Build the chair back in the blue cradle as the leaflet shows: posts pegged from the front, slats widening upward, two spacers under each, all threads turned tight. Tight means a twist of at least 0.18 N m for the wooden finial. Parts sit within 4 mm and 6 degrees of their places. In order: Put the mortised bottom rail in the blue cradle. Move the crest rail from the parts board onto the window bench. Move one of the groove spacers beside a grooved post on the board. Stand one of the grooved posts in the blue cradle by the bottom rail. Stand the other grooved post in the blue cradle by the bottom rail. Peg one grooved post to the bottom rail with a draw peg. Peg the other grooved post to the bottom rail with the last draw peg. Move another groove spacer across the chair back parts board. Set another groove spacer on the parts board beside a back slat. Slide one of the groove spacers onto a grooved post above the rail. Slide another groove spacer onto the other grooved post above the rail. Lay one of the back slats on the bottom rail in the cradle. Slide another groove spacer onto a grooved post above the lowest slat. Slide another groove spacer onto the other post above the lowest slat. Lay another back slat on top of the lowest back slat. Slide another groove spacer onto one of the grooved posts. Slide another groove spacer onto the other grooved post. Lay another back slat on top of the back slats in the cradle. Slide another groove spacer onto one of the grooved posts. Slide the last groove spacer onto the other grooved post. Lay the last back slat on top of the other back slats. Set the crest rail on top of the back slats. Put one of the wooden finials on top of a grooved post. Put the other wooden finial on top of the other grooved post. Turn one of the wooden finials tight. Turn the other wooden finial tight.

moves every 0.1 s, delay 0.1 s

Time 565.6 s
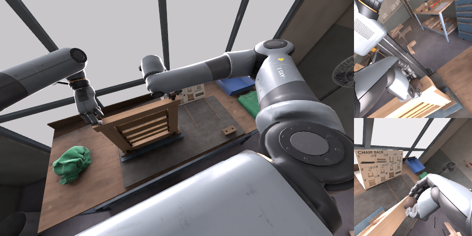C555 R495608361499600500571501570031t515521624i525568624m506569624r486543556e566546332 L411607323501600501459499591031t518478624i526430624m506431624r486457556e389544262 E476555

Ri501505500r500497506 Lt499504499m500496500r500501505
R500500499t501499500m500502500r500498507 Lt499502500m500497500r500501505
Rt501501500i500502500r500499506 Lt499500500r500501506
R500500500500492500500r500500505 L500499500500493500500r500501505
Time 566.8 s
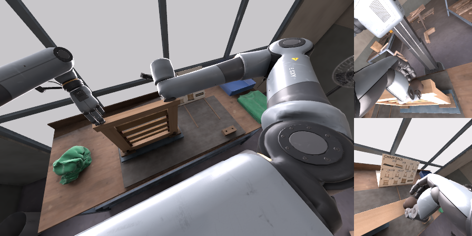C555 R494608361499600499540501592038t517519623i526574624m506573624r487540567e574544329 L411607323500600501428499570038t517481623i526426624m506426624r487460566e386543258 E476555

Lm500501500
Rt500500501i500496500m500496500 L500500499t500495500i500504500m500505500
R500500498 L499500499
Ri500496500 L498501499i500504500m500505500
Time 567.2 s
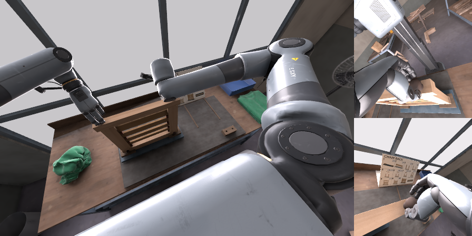C555 R494608361499600499540501592036t517519623i526572624m506572624r487540567e574544329 L411607323501600501428500570034t517479623i526428624m506429624r487460566e386544258 E476555

Ri500496500m500496501 Lt500502500i500504500m500505500
Ri500496501m500496501 Li500504500m500505500
Ri500496500m500496500 Li500504500m500505500
Ri500495500m500494500 Li500504500m500505500
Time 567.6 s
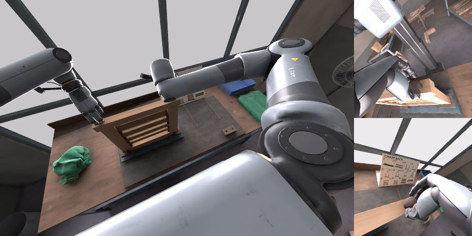C555 R494608360499600499540501592031t517519624i525567625m506567625r487540567e574544329 L410607323501600501428500570029t517479623i525433624m506434625r487460566e386544257 E476555

Ri499493500m500494500 Li500504500m500499500
R500500500500507501500i500499500 L500500500500507501500i500504500e504496505
R500500500500518501500t501509499i500497499m500498499e485502505 L499500500500518501500t501491499i500503499m500505498
R499500500500524500500t502522495i499493497m500493496r500500498 L499499501500524500500t502479495i499508497m500511496r500500497
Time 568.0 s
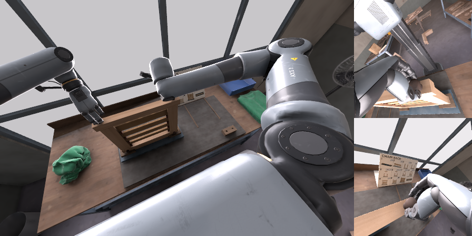C555 R494607361498600500547501588028t517519624i525564625m506563625r487540567e574544329 L410606323500600501434499575028t517480623i525436625m506435625r487460566e386542258 E476555

R499500500500525499500t503532490i499486495m500487493r500500497e479500508 L499499501500525500500t503469491i499514495m500516494
R499500499500518500500t503533488i499483493m500485492 L500500500500518500500t502472491m500513494r500500497
R500500499500508500500t504533488i498482493m500483492r500500497 Lt501478494i499511497m500511496r500500497
Rr500500497 Lt501479494r500500497
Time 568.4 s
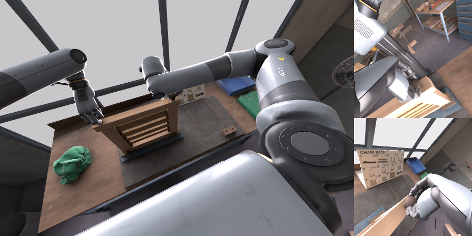C555 R495608360499600500571501571022t515524623i525563624m506563624r487540564e567546331 L410607323501600501459499591023t517476623i525436624m506437624r487460563e390542262 E476555

Rt506533489 Lt501478494i499511496
Rr500500497 Lt501474492i499514495m500513494r500500497
Rt505529491i499484494m500485493 Lt501480494i499510496m500511495
Rt502514497i499493498m500493497r500500499 L500500500t500491498i500505499m500505498r500500499
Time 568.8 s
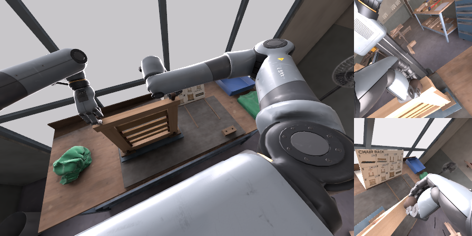C555 R495608360499600500571501571022t515524623i525563624m506562624r487540560e566546332 L410607323500600501459499591023t517476623i525436624m506437624r487459560e390543263 E476555

Rt500499500i500501500m500500501r500500502 Lt500501500i500499500m500499500r500500502
Rm500501500r500500502 Lt500501500i500499500
Rt500499500i500502500m500502500 L500500500500501500500t500501500i500498500m500498500
Rt500499500i500502500m500502499 Lt500502500i500498500m500498500
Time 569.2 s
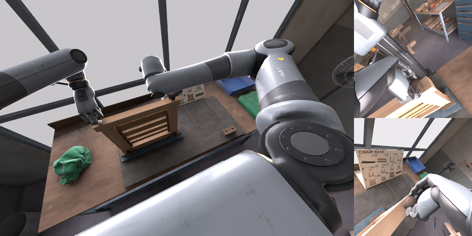C555 R494608360499600500571501571026t515522624i525565625m506564625r487540561e566546332 L410607323500600501459499591027t517478623i525435624m506436625r487459561e389543263 E476555

Rt500497500i500503500m500504500 Lt500503500i500496500m500496500
Rt501494500i501508500m500510500r500500502 Lt500506500i501492500m500490500r500500503
Rt501496500r500500504 Lt500503500m500492500r500500504
Rt501500500m500505500r500500504 Lt499500500r500500504
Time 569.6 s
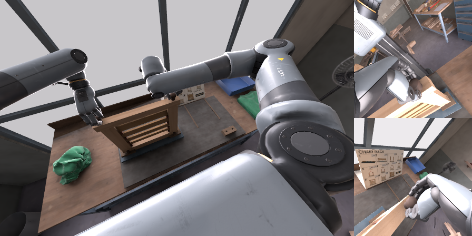C555 R494608360499600500571501571036t515518624i526571625m506571625r487540563e566546332 L410607323500600501459499591037t517482623i526429624m506429625r487460562e390543263 E476555

Rt501502500r500500503 Li500499500r500500503
R500499500500494500500 L500500500500493500500
R500499500500484500500e510493496 L500500500500484500500t500499500
R500500500500471500500 L500500499500471500500
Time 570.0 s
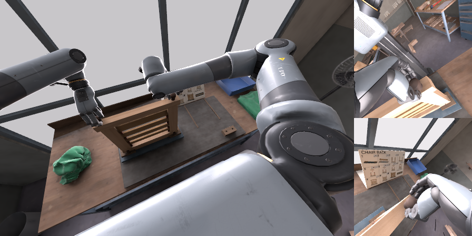C555 R494608360499600499566501575038t516519624i526574625m506574625r487540566e567546331 L410607323500600501453499588039t516481623i526426624m506426625r487460566e389543262 E476555

R500500500500458500500 L501499499501458500500
R500499499500451500500 L501499499501451500500
R500499498500449501500e540487478 L501499499500449499500e482494466
R500499498500449501500 L500499500500449499500
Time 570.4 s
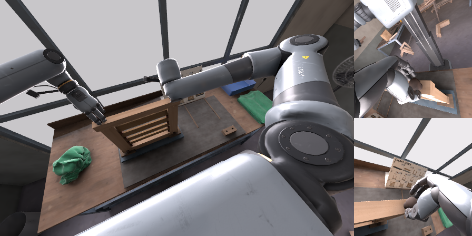C555 R494608360500600499510501599038t516519624i526574625m506574625r487540566e579542326 L411607323499600501410498544038t517481623i526426624m506426625r487460566e384542253 E476555

R500500499501449501500 L500499501501449499500
R500500500501450501500 L500500501501450499500e487487458
R500499500500451501500 L500500500501451499500
R500499500500455501500 L500500500501455499500
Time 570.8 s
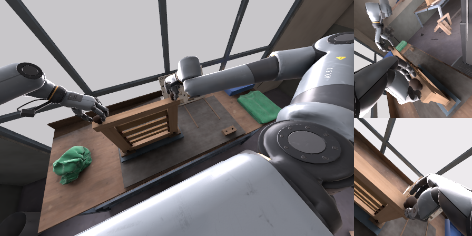C555 R494608360500600499440501580038t516519624i526574625m506574625r487540566e592537317 L410607324499600501404499472038t517481623i526426624m506426625r487460566e377538237 E476555

R500499501500460501500 L500500500501460499500e498483471
R499498501500471501500 L500499500501471499500
R499499501500486501500 L500499501501486500500
hold
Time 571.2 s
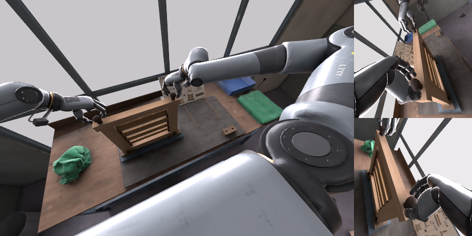C555 R493608359499600499409500540038t516519624i526574625m506574625r487540566e594533315 L410606324500600501430500429038t517481623i526426624m506426625r487460566e376532226 E476555

L500500500
hold
Rt500505500i500495500m500495500 Lt500496500i500504500m500505500
R501499500
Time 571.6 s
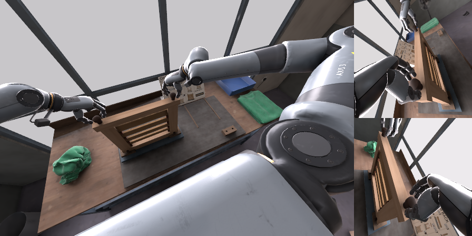C555 R493608359499600499408500539038t516519624i526574625m506574625r487540566e594533314 L410606324499600501431500428038t517481623i526426624m506426625r487460566e376531224 E476555

R502500500t500505500i500495500m500495500 Lt500496500i500504500m500505500
Rt500499500i500495500m500495500 L500501500t500496500i500504500m500505500
R500500500i500495500m500495500 Lt500499500i500504500m500505500
Ri500498500m500495500 Lt500502500i500504500m500505500
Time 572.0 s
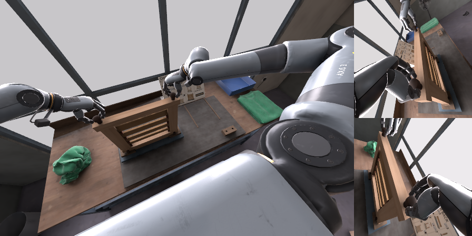C555 R494608360499600499408500540028t516522624i525568625m506567625r487540566e594533314 L410607324499600501431500428028t517477623i525432624m506433625r487460566e376531225 E476555

Ri500501500m500495500 Lt500502500i500504500m500500499
Rm500495500 Li500504500m500499500
R501500500500505500500t501502500i500499500m500499500 L500500499500505500500t501488498i500504499m500505498r500500499
R501500500500516500500t501512498i499493499m500496498r500500499 L500500499500516500500t502478494i499508497m500511496r500500497
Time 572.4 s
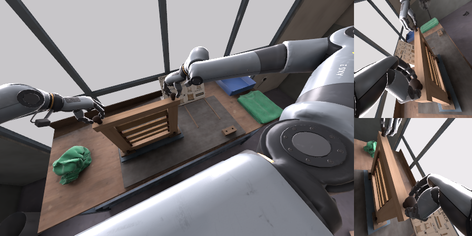C555 R494608360499600499408500540028t516521624i525568625m506562625r487540566e594533314 L410607324499600501430500429028t517479624i525435625m506434624r487460566e376531224 E476555

R500500499500523500500t502518496i499490498m500494496r500500497e502502499 L500499499500524500500t501483497i500506498m500508498
R499500499500525500500t501517496i499491497m500493496 L500499500500526500500t501483496i499509497m500509497r500500497
R499499500500520501500t503519495i499490497m500492497r500500497 L501499501500520500500t501480495i499510497m500510496r500500497
R499499500500510501500t505522493i499488496m500491496r500500497 L501499500t502476493i499512496m500512495
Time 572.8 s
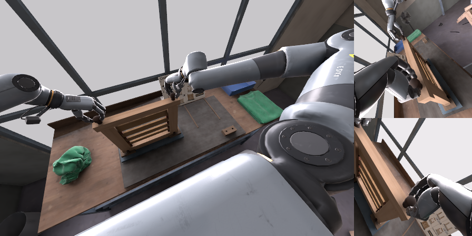C555 R494608360500600499426500567022t514524623i525565625m506561624r487540564e595534314 L410607323499600502411500455024t517476623i525435624m506436624r487460563e376535229 E476555

Rt506526492i499487496m500490496 L501499499500503500500t502473491i499513496m500513495r500500497
Rt506528490i499485495m500488494r500500497 Lt502470489i499515495m500514494r500500497
Rt507531489i499484494m500487494r500500497 Lt502468489
Lr500499498
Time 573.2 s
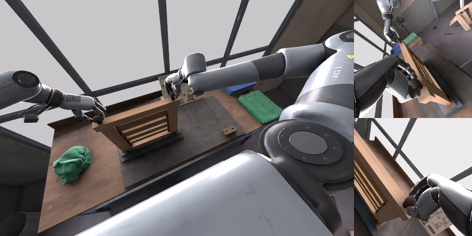C555 R494608360499600499430500571021t514525623i525565624m506561624r487540560e595535314 L410607323500600502409500459023t517475623i525435624m506436624r487459559e376536231 E476555

R499499499500500500500i499483494r500501498 L501499500500505500500t501484496i499508498m500508497
R499499499r500501498 L501499500500513500500t501500500i500500501m500501500r500500501
L501499500500526500500t500499500i500501500
L500500499499540500500e509510533
